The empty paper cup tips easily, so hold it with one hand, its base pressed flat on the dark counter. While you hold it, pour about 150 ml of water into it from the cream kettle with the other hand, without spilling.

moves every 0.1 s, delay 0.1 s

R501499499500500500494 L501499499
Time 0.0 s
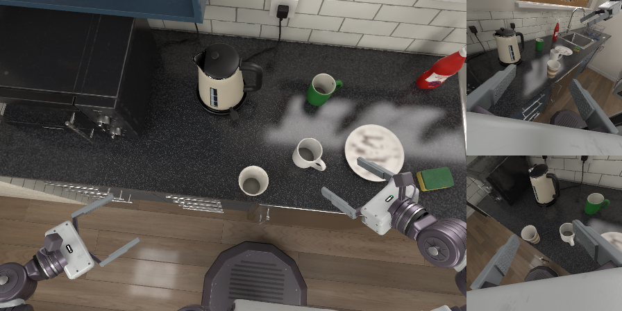C575 R563678286447558562579505562104e657654234 L440684263577531555555510417104e404673158

R499501502500501500500 L503501500
R495503508501503500488 L507504501499501501500
R489508517501505499500e484487516 L513509504499502502500
R483512527501508499493e475480523 L518514508498503502500
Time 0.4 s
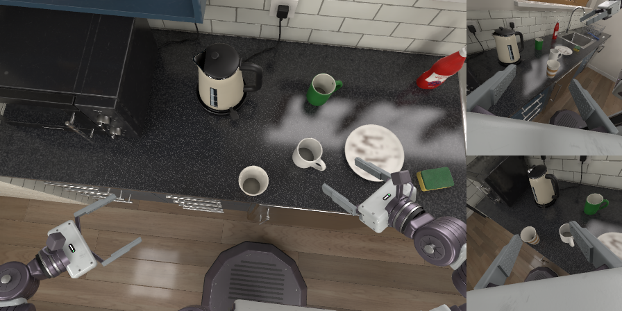C575 R560680291450558564581504558090e654652238 L443686265578533553553510416104e404673159

R477515536501510499500e466475529 L525520511497504503500
R473517542501511499491e457478537 L530524514497504503500
R471519545501511499500e452483540 L534526515496505504500
R472520546502511499491e449486538 L536527515497505503500
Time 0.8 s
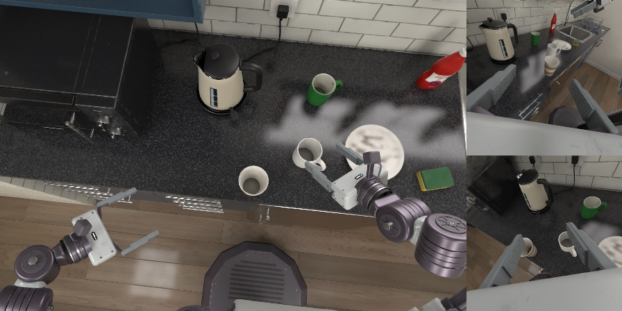C575 R550687307461559571588503547077e640644250 L454696270579539547548508412104e399673167

R472520546502511499500e447490536 L537527515497505504500
R473519546502511499492 L538528514497504503500
R473520545502511499500 L537527514497504504500
R473521545502511499492 L537527514497504503500
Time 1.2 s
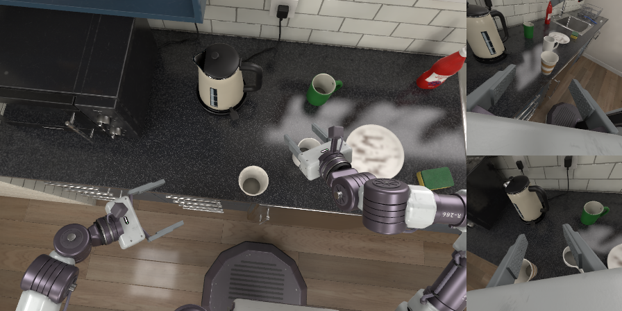C575 R539695325472558577594500534064e620643264 L468707277580544540542507409104e394673182

R474521545502511499500 L536527515497504503500
R474521545502511499492 L537527514497504503500
R476522545502512499500 L537527514497504504500
R477523545502512499492 L537527513497504504500
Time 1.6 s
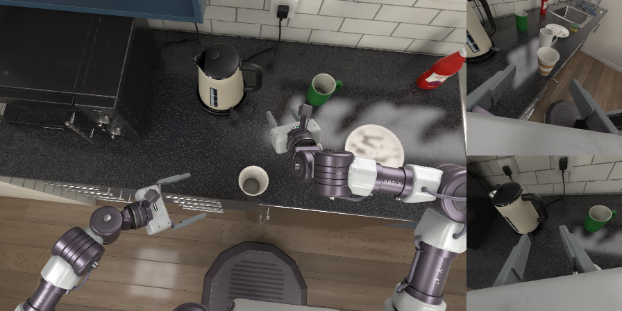C575 R529704343485557581598498519052e600648273 L482717283580549534536504407104e391677201

R478524545502513499500 L537527512497504504500
R480525545502513499500 L537526511496504503500
R483526542502514499500 L534524510497504503500
R488526538502514499500 L529521508497503503500
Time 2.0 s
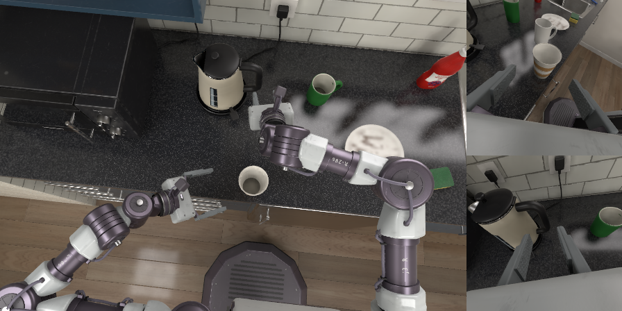C575 R522714361501556583600496502047e579657278 L495728288580553527531501405104e392683222

R494521529502513499500 L522516505498502503500
R499515519502510499500 L516510502499502502500
R502508509502507499500 L511505500
L505502499500501501500
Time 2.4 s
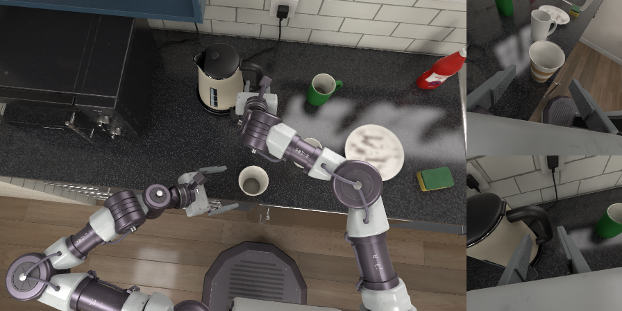C575 R520720368511555583599495490047e564665278 L500731289580555524529500404104e395687232

hold
hold
L501498499
hold
L501499499
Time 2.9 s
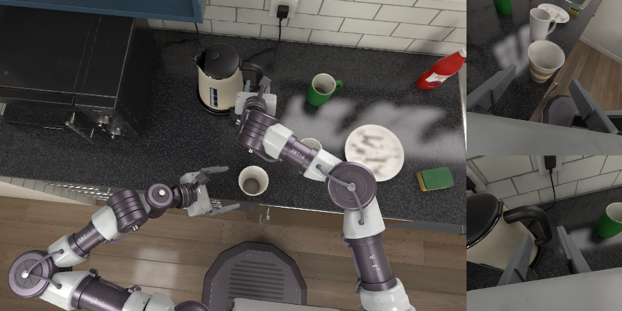C575 R521720368512554583599495489047e563665278 L500732289579556524528500404104e395687232

hold
R502499498
hold
hold
hold
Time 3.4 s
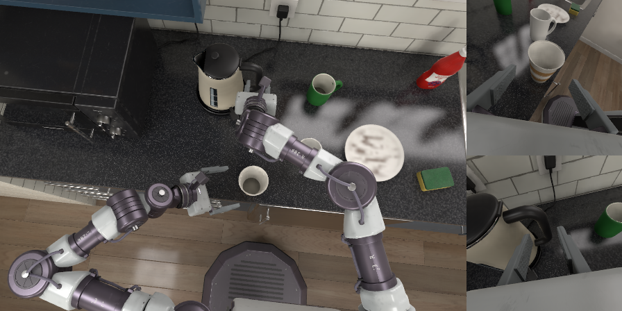C575 R521720368512554583599495489047e563665278 L501732289579556524528500404104e395687233

R502501501 L506502500500498500500
R502503505 L511506501500497500500
R503508512 L519512503500495500500
R504511517 L524516505500493500500
R505513520 L527519506500491500500
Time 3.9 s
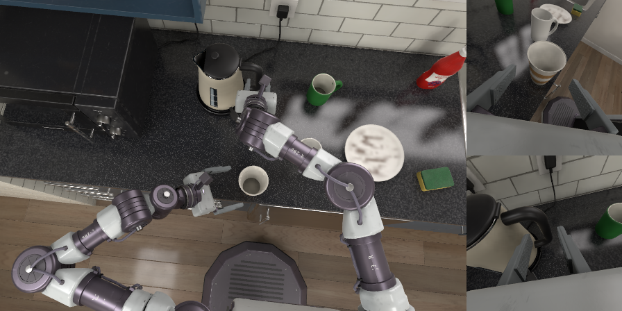C575 R521722371512554583599495489047e562668278 L505735290578556527533500406104e397691238

R504512521 L528518508500491500500e515516529
R503511518 L527517507500492500500
R503509515 L524515508500494500500
R503508512 L520514507500496500500
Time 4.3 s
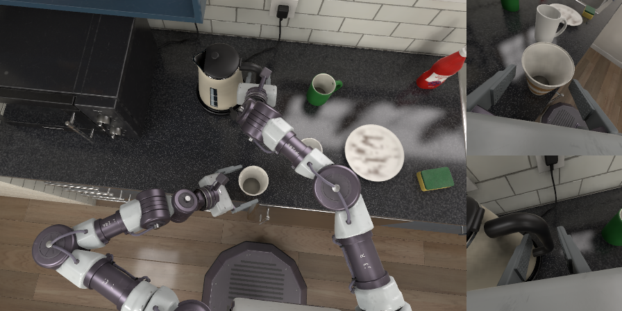C575 R522727379512555583599495489047e557674277 L515742293575556536543500410104e404697249

R503507510 L516511506
R502505508 L513508505
R503504506 L511507504
R502502502 L507504502
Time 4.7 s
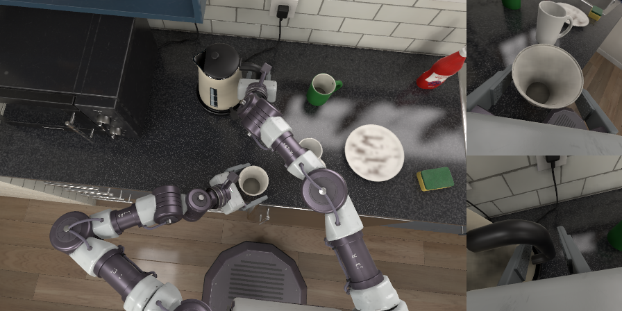C575 R523730385512555583599495489047e551679276 L521747296574556537545500411104e408701254

hold
hold
R502499496500500501460 L501499498500500500469
R502499497500500501460 L501499499
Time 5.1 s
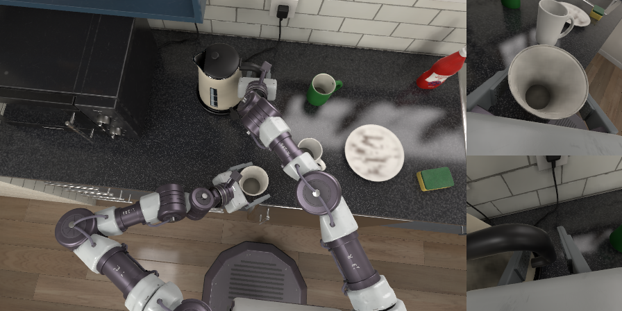C575 R523730385512554583599495489046e551680276 L522747297574556537545500411103e408702255

R502499497500500500460
R502499497500500500461
hold
hold
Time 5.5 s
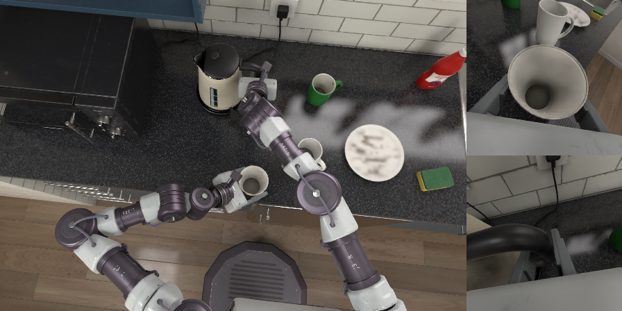C575 R523731385512555583599495489023e551680276 L522747297574556537545500411080e409702255

hold
hold
hold
hold
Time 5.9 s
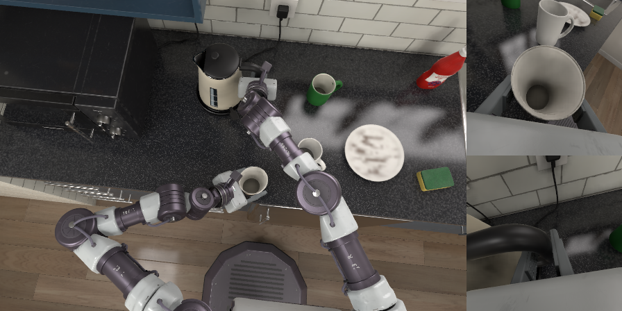C575 R523731385512555583599495489023e551680276 L522747297574556537545500411075e408702255

L501499498501500500497
hold
R500497497501500500500e499505500
R500493497500500498500e499507499 L501500499
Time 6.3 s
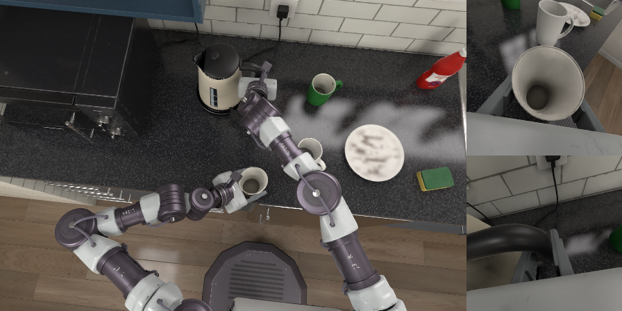C575 R523731385512555583599494489023e551680276 L522747297574555538545500411074e408702254

R499489497500499496500e497505499
R500485497500499494500e496503499 L501501499
R501482497500499492500e498503499
R502481497500500492500e499505501 L501501498
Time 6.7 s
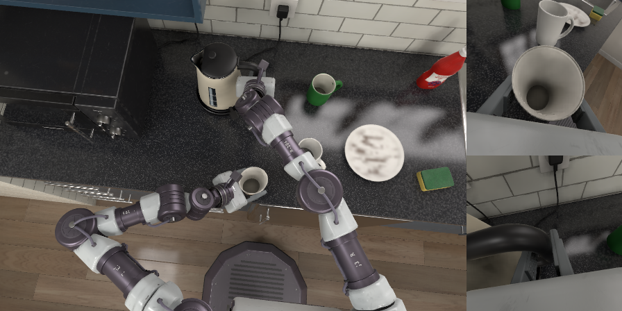C575 R522728385515554583599488490023e550681276 L522747297574555538545500411074e408702254

R502479496499499492500e501503500 L501501498
R501479497500499491500e500504500
R499478497500497490500e501504500
R498479497500497490500e500507500
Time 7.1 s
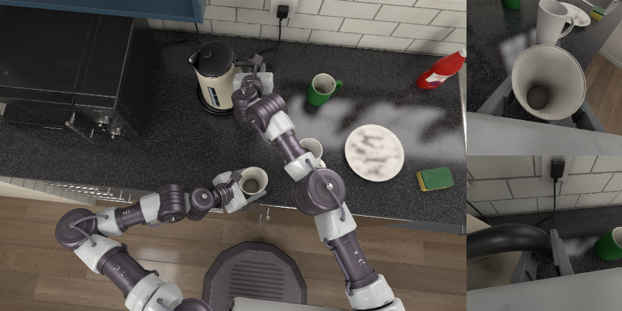C575 R522720385523552582596472491023e551683276 L522748297574555538545500411074e408702254

R498479497500495490500e501505501
R498480497500494490500e499502501
R497480497500492490500e501498500
R496482497500491491500
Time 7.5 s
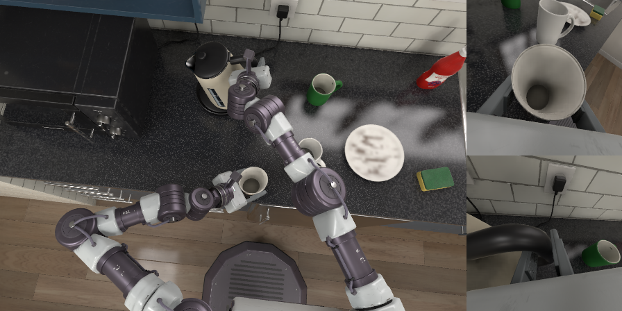C575 R521714386525549584590457498023e552684276 L522748297574555538545500411074e408702254

R496482497501489491500
R497482497501488491500
R499478495501487493500
R504472490502485496500
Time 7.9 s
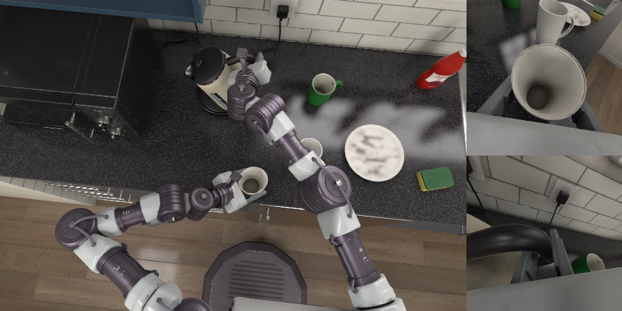C575 R519709386520545587583445510023e558683278 L522748297574555538545500411074e408702254

R508467486502484498500
R512465483502483499500
R512469482502482499500
R511477481502481500500
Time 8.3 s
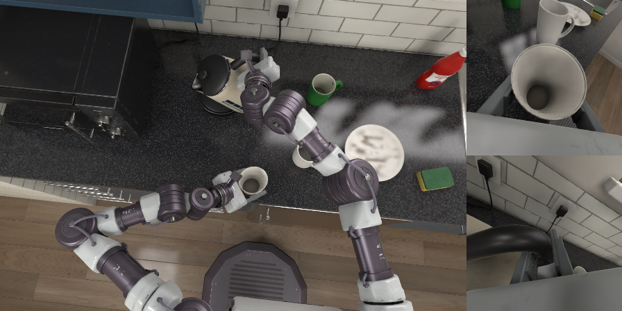C575 R522699382504541591575439525023e577682282 L522748297574555538545500411074e408702254

R510485481502481499500
R511491482502481498500
R511492481502481498500
R512493480502480498500
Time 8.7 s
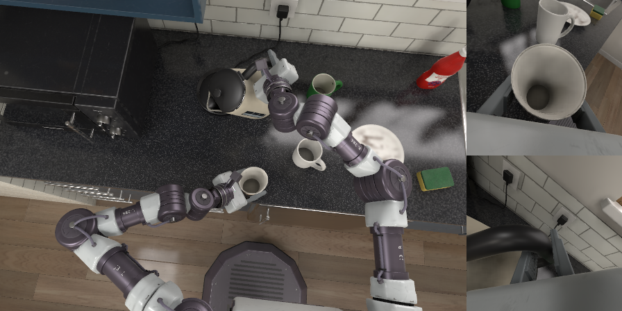C575 R525695376483538591563434540023e596684281 L522748297574555538545500411074e408702254

R512492479502480499500e541509491
R512492479502480498500
R512492479502480498500
R512492479502480498500
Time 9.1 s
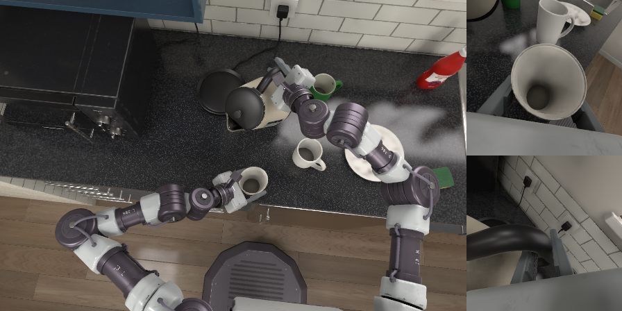C575 R530695369461536585547429552023e612687277 L522748297574555538545500411074e408702254

R511493478502481498500
R510492477503481498500
R502492475504482497500
R491494471506485497500
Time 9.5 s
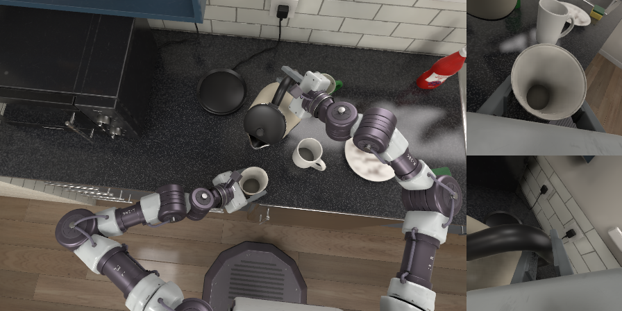C575 R533694360441535573527424559023e623689272 L522748297574555538545500411074e408702254

R480495470507489497500
R476497471506492498500
R479497477505494499500
R485497482503496499500
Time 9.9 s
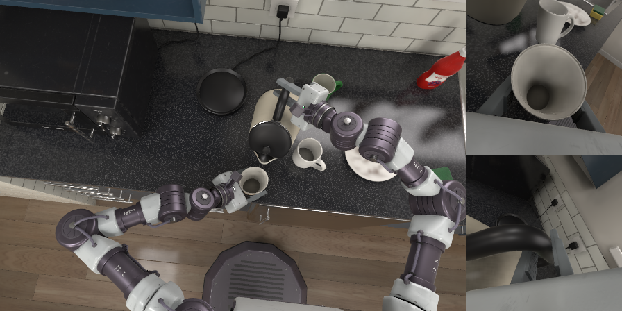C575 R526694351434531568518418554023e624692272 L522748297574555538545500411074e408702254

R492497489502498499500
hold
hold
hold
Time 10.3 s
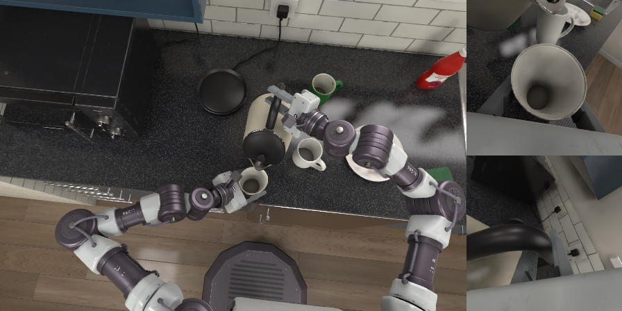C575 R523694348433529568515416552023e624692272 L522748297574555538545500411074e408702254

hold
hold
L502498497
hold
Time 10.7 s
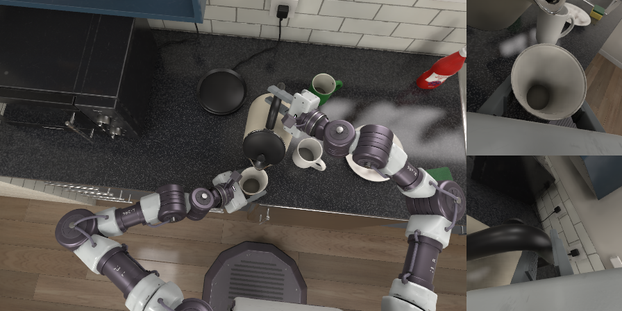C575 R523694348432530568515416552023e624692272 L522748297574556538545500411074e408702254

hold
hold
R501494492504500501500 L501500497
R501490486510501501500
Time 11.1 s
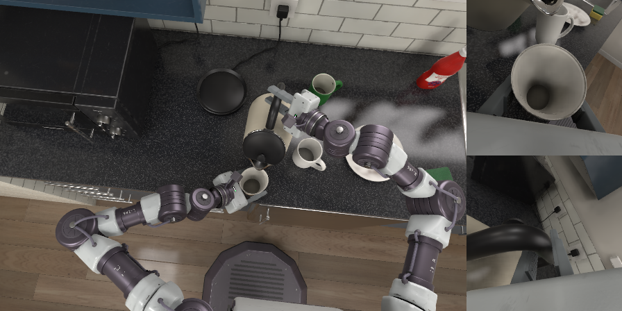C575 R523694348432528568515415551023e624693272 L522748297574555538545500411074e408702254

R501487481514502499500
R502483479514503497500 L501500498
R500481479513502496500
R499481480512502496500
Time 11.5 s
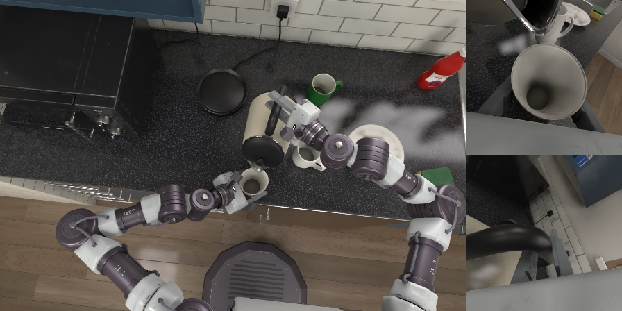C575 R523690342435518574514407535023e627696269 L522748296574555538545500411074e408703254

R499483483511502497500
R500485485510502497500
R499487488508501498500
R499488490506500498500
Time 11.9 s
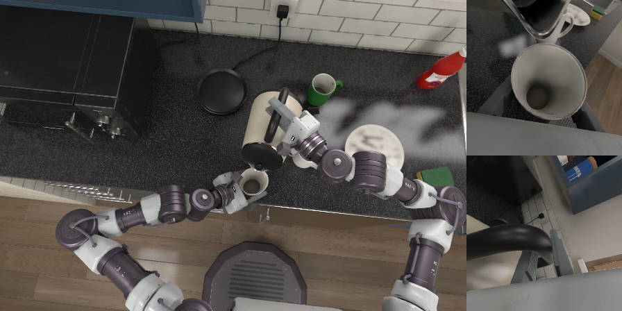C575 R522685336438510578511403521023e628697269 L522748296574555538545500411074e408703254

R499490492505500498500
R499491493504500498500
R499494494503500499500
R500495496
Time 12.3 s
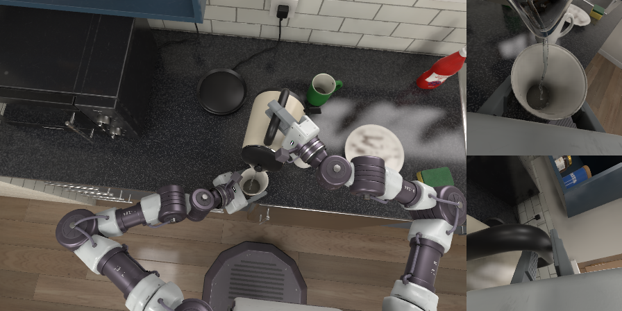C575 R522683334439508578509402517023e627697269 L522748296574555538545500411074e408703254

hold
hold
hold
hold
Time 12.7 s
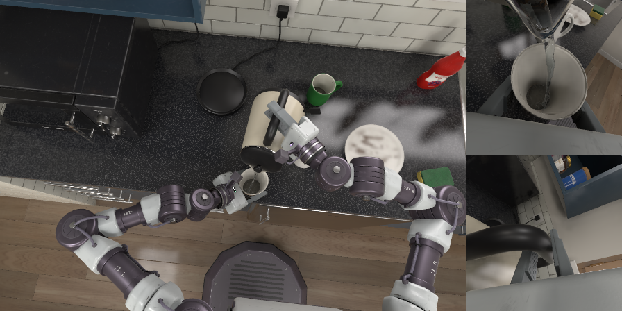C575 R522683334438507578509402517023e627697269 L522748296574555538545500411074e408703254

R500495496502500499500
R500494496503500499500
R500494495
R500494495503500499500
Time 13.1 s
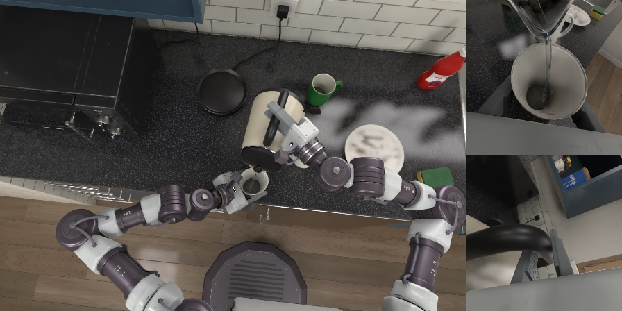C575 R521682334439507579509402515023e627697269 L522748296574555538545500411074e408703254

R500494494503500499500
R500494495504500499500
hold
R501496497
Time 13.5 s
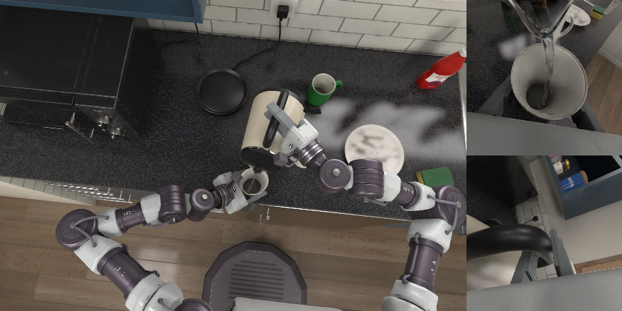C575 R521682332439505579508401512023e627698269 L522748296574555538545500411074e408703254

hold
hold
hold
R501495497502500499500
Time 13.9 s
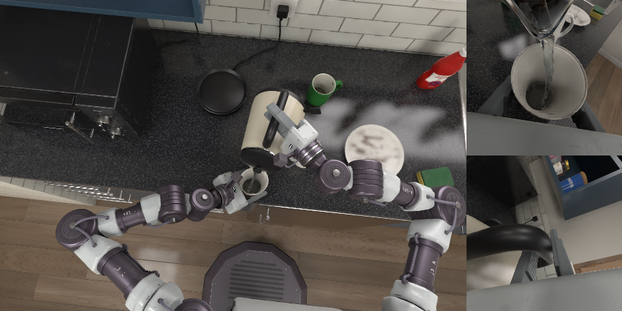C575 R521682332439505579508401513023e627698269 L522748296574555538545500411074e408703254

R500494496503500498500
R500493494504500498500e500495500
R499493494e504491501
R500494494503499499500e505486499
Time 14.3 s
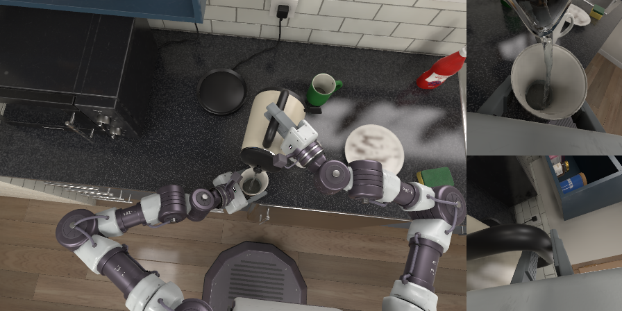C575 R520681331439504579507401510023e628696269 L522748296574555538545500411074e408703254

R500493495504500499500e506484500
hold
hold
R501496497501500499500
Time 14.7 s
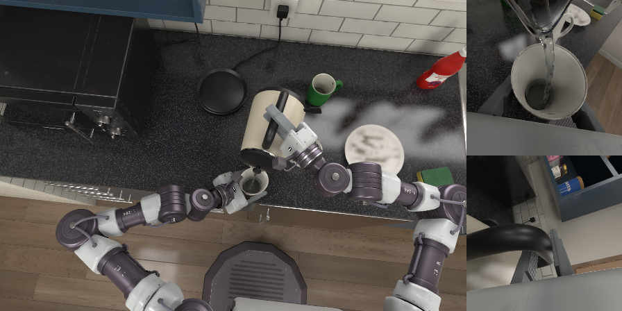C575 R520680331439502579507401508023e629692269 L522748296574555538545500411074e408703254

hold
hold
hold
hold
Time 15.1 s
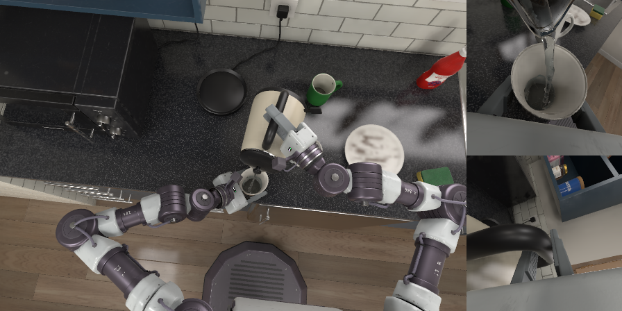C575 R520680330439503579506401508023e629691269 L522748296574555538545500411074e408703254

hold
hold
hold
hold
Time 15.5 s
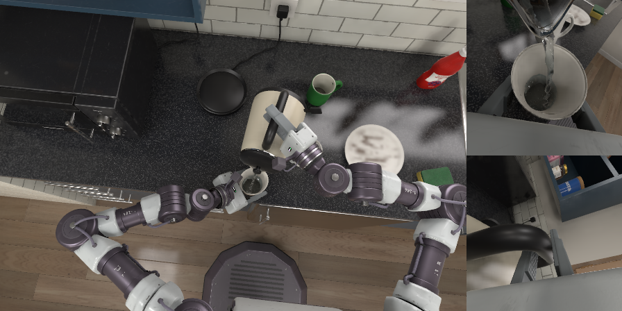C575 R520680331439503579506401508023e629691269 L522748296574555538545500411074e408703254

R504503506496500501500
R507510514490500503500 L501500498
R508516520486499505500
R507517520486498505500 L501501499
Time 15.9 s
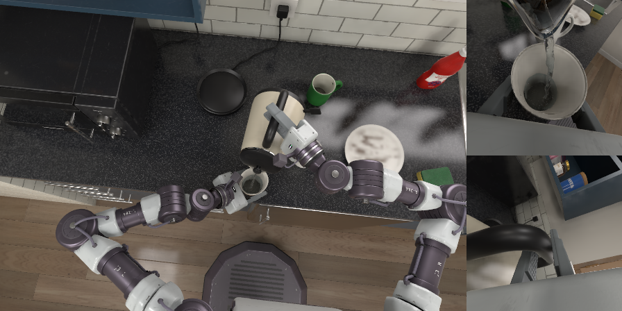C575 R521683334438508578509402518023e629690269 L522748296574555538545500411074e408703254

R505516520486498505500
R504512517487498504500
R503505510492498503500
R502499502
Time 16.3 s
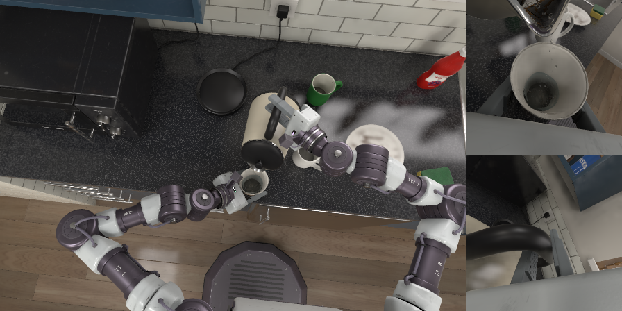C575 R523690342434519573515408537023e629690269 L522749296574555538545500411074e408703254

R502497498500500500500
L501499498
hold
hold
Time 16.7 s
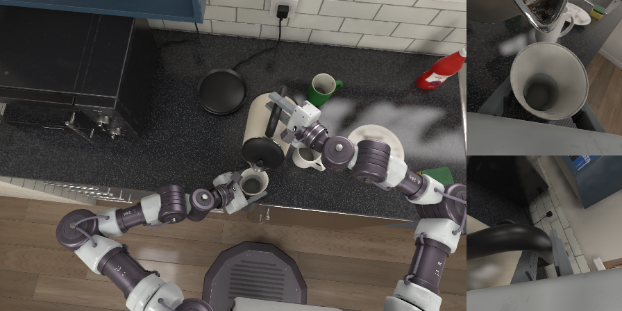C575 R523691343434519573515409538023e629690269 L522749296574555538545500411074e408703254

R501496498
hold
hold
hold
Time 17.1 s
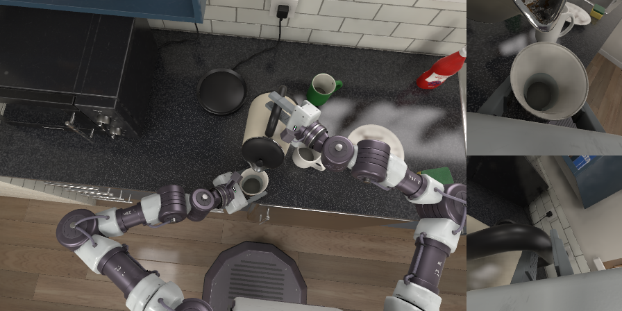C575 R523691343434519573515409538023e629690269 L522749296574555538545500411074e408703254

hold
hold
hold
hold
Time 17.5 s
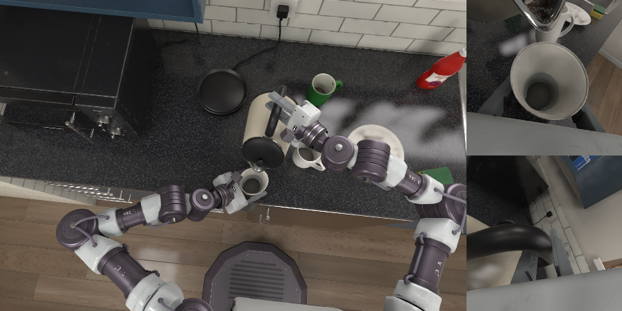C575 R523691343434519573515409538023e629690269 L522749296574555538545500411074e408703254

hold
hold
hold
hold
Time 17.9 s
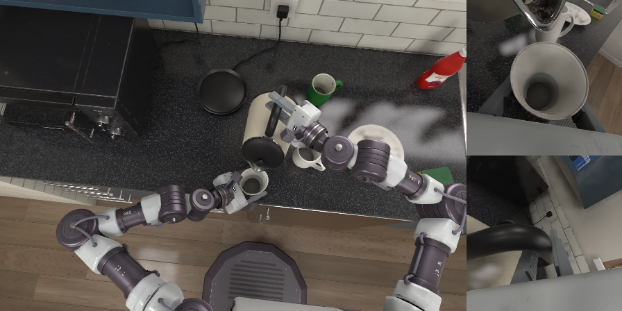C575 R523691343434519573515409538023e629690269 L522749296574556538545500411074e408703254

R503497501499501500500
R506497505497501501500
R511498511494502502500
R514498515492502503500
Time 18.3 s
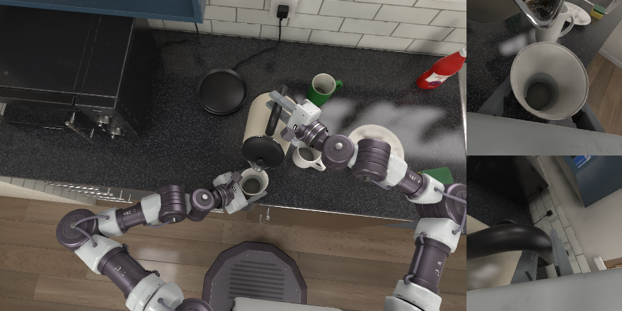C575 R524691345434521573517410540023e629690269 L522749296574555538545500411074e408703254

R518499520490503503500
R519499522489503504500
R520500524488505505500
R517500524489506505500
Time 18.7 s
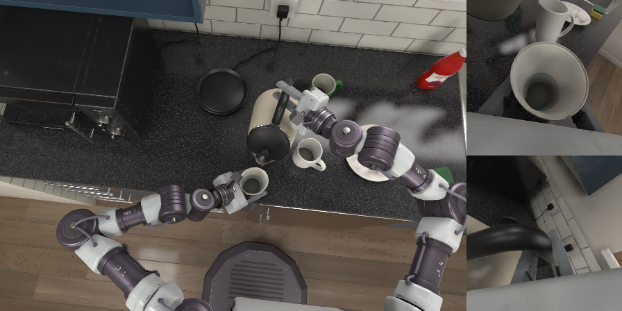C575 R531692354436529571524419554023e628687270 L522749296574555538545500411074e408703254

R510498523491510505500
R502498521493514505500
R494499519494518505500 L500499498
R490499517495519505500
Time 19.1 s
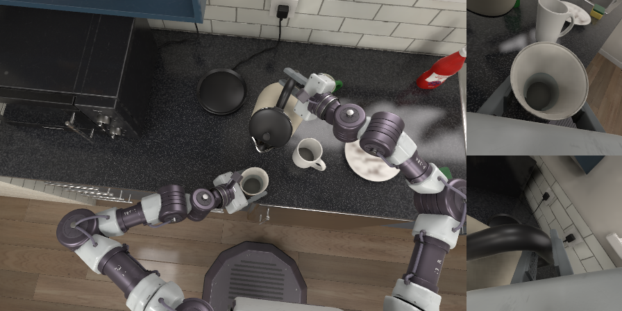C575 R533693364446532578538426556023e622685273 L522749296574556538545500411074e408703254

R489498516495519505500
R490498515495519505500
R490499514496520505500
R490499513496520505500
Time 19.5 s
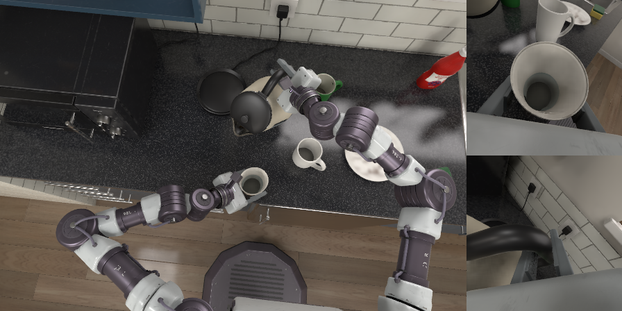C575 R529694370463533587553430549023e608684278 L522749296574555538545500411074e408703254

R490499513496520505500
R491498513495519506500
R491499513496519506500
R491501512496519506500
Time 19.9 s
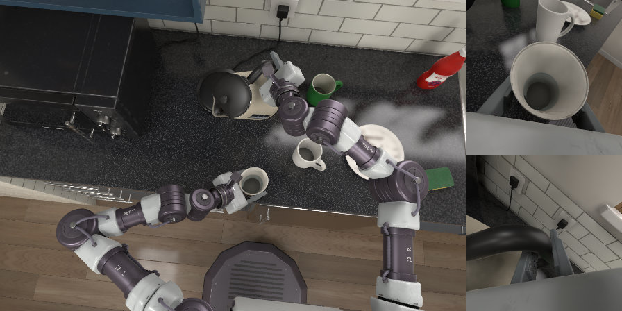C575 R524695378487536593569436534023e591681282 L522749296574555538545500411074e408703254

R490507511496519505500
R490513510496518506500
R491521510496518506500
R493525509497517506500
